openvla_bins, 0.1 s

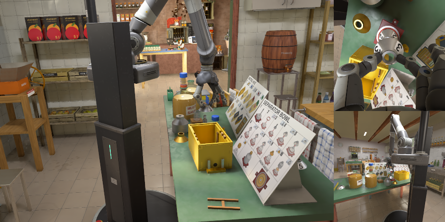R 210 -42 1416, 4 95 32, 90 -17 40, 31, tips 0 -29 175, 30 95 176, 0 25 178, -30 95 176. Base. Camera 629, -4 -95 -32

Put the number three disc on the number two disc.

127 132 130 128 127 127 27 128 128 128 128 128 128 128 128 128 128 128 128 128 128 128
